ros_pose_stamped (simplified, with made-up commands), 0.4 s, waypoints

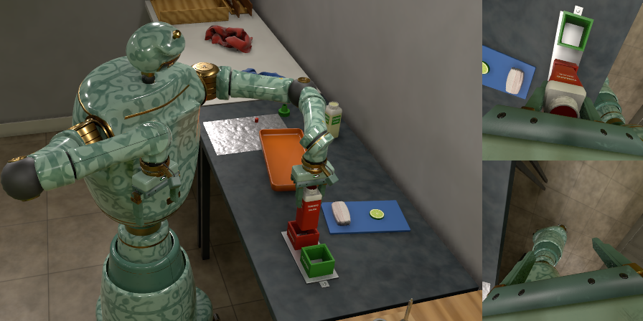R 334 -239 1126, 0 -1 -100, 0 -100 0, 110. L 536 166 1007, 1 0 -100, -58 -81 0, 53. Base. Camera 1154 -1000 2053, -49 66 -57, 79 62 4
right_pose: {position: {x: 0.3340, y: -0.2388, z: 1.1259}, orientation: {x: 1.000, y: 0.001, z: -0.001, w: 0.002}}
right_gripper: {position: 0.1100}
left_pose: {position: {x: 0.5359, y: 0.1656, z: 1.0066}, orientation: {x: 0.952, y: -0.306, z: 0.005, w: 0.000}}
left_gripper: {position: 0.0528}
base: {forward: 0.0000, left: 0.0000, turn_left: 0.000}

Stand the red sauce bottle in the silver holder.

right_pose: {position: {x: 0.3337, y: -0.2387, z: 1.1256}, orientation: {x: 1.000, y: 0.000, z: 0.000, w: 0.000}}
left_pose: {position: {x: 0.5258, y: 0.1678, z: 0.9774}, orientation: {x: 0.952, y: -0.306, z: 0.005, w: 0.000}}
left_gripper: {position: 0.0488}
base: {forward: 0.0003, left: -0.0001, turn_left: 0.000}
